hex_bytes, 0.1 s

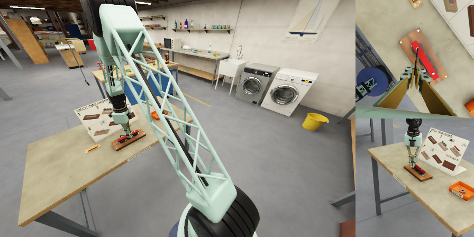R -382 676 661, 0 100 -1, -2 1 100, 3. Base. Camera 769, 0 61 79, 100 0 0

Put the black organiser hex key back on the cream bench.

8038027E17FA8037F6FFF800802802
